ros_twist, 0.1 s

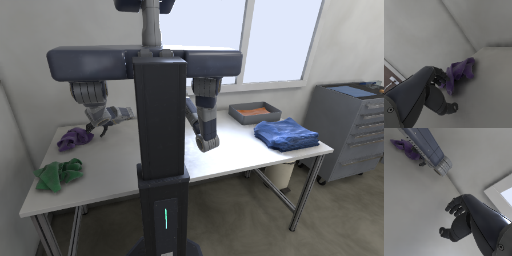R 477 -81 935, 8 6 -100, 81 58 10, 44, tips 15 17 124, 21 77 126, 4 77 126, -12 76 122, -28 79 109. L 573 315 848, -1 52 -85, 1 -85 -52, 62, tips 15 -9 124, 21 -85 125, 4 -85 125, -12 -86 122, -28 -88 110. Base. Camera -680 74 1491, 85 -26 -46, -27 -96 4

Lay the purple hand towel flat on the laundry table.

right_twist: {linear: {x: 0.001, y: 0.000, z: -0.015}, angular: {x: 0.00, y: 0.00, z: 0.00}}
right_gripper: {position: 0.044}
right_thumb: {thumb_x: 0.000, thumb_y: 0.000, thumb_z: 0.000}
right_index: {index_x: 0.000, index_y: 0.000, index_z: 0.000}
right_middle: {middle_x: 0.000, middle_y: 0.000, middle_z: 0.000}
right_ring: {ring_x: 0.000, ring_y: 0.000, ring_z: 0.000}
right_little: {little_x: 0.000, little_y: 0.000, little_z: 0.000}
left_twist: {linear: {x: 0.000, y: 0.001, z: -0.015}, angular: {x: 0.00, y: 0.00, z: 0.00}}
left_gripper: {position: 0.061}
left_thumb: {thumb_x: 0.000, thumb_y: 0.000, thumb_z: 0.000}
left_index: {index_x: 0.000, index_y: 0.000, index_z: 0.000}
left_middle: {middle_x: 0.000, middle_y: 0.000, middle_z: 0.000}
left_ring: {ring_x: 0.000, ring_y: 0.000, ring_z: 0.000}
left_little: {little_x: 0.000, little_y: 0.000, little_z: 0.000}
cmd_vel: {linear: {x: 0.000, y: 0.000}, angular: {z: 0.00}}
